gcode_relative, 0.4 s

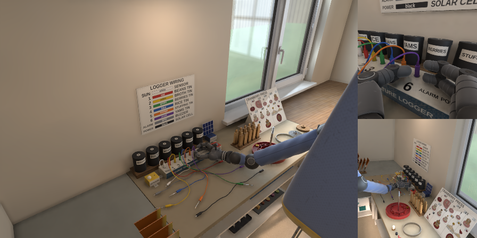R 904 -60 70, 86 50 -8, 51 -86 2, 22, tips 0 -23 159, 15 21 160, -15 22 160. Base. Camera -91 650 937, 76 -45 -46, -52 -85 -3

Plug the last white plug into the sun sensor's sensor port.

G91 G1 X-41.9 Y-17.9 Z9.4 A-10.8 B-0.5 C1.4 S21.7
M100 (thumb) 0.0 1.2 -0.9
M100 (index) 0.0 -2.3 0.0
M100 (middle) 0.0 -3.0 -0.2
